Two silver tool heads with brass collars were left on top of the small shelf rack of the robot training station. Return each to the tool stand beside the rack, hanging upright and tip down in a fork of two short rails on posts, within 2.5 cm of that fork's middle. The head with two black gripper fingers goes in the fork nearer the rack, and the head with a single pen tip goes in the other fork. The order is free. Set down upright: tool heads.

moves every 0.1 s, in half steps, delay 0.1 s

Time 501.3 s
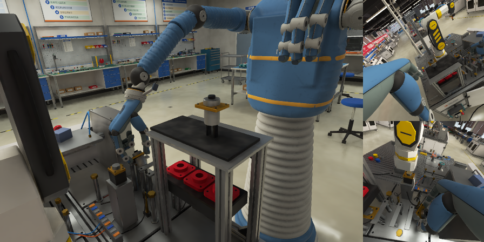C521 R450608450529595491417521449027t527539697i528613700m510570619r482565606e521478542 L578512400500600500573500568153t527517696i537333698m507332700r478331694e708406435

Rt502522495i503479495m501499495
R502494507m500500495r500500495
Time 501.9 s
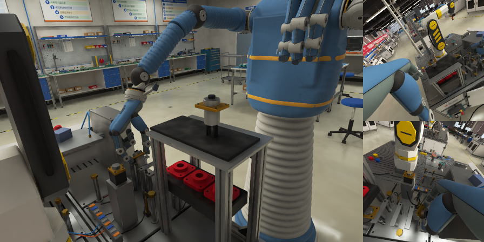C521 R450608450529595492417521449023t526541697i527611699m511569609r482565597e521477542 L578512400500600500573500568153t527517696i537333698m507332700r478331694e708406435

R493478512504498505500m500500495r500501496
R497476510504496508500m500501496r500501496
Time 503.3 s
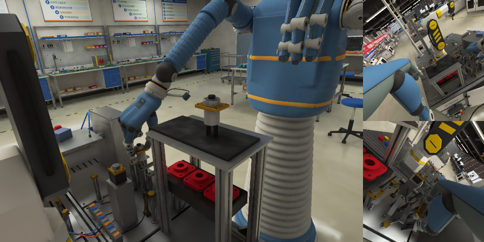C521 R454601449484596522426503433025t526541697i527611699m511572601r482568590e554470519 L578512400500600500573500568153t527517696i537333698m507332700r478331694e707406435

R514494498514490518500e500524497
R514494498511490518500e490516503
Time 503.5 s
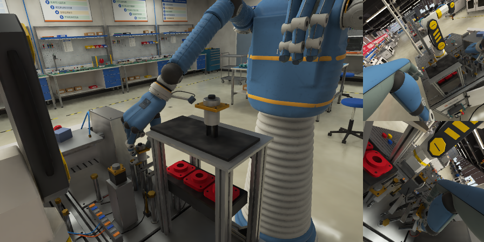C521 R455601449477594526428501431025t526541697i527611699m511572601r482568590e556470518 L579512399500600500573500568153t527517696i537333698m507332700r478331694e707406435

R515494496511490518500e489518502
R516492495511490518500e484516505
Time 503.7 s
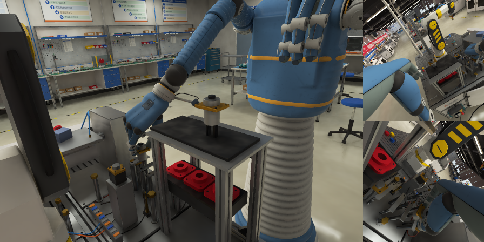C521 R455600449472592528430500429025t526541697i527611699m511572601r482568590e557469518 L578512400500600500573500568153t527517696i537333698m507332700r478331694e707406435

R515494496509492512500
hold
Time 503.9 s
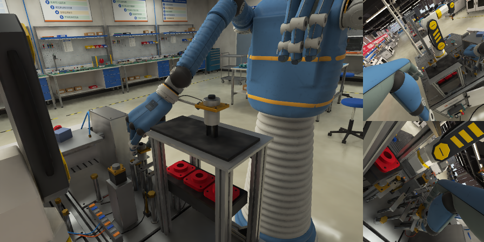C521 R456600448467590530431499427025t526541697i527611699m511572601r482568590e558469518 L578512400500600500573500568153t527517696i537333698m507332700r478331694e707406435

R503496502
hold
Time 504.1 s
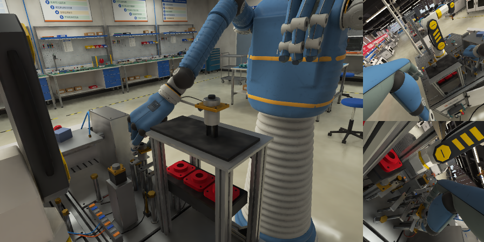C521 R457600448465589531432499426025t526541697i527611699m511572601r482568590e558469518 L579512399500600500573500568153t527517696i537333698m507332700r478331694e707406435

hold
R502522504e467540510
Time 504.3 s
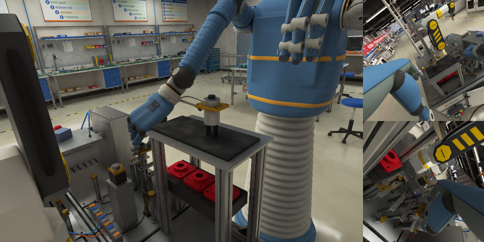C521 R456600448466589531432499426025t526541697i527611699m511572601r482568590e557469518 L578512400500600500573500568153t527517696i537333698m507332700r478331694e707406435

R502546504e458560513
R504566505e452578514 Le483508490
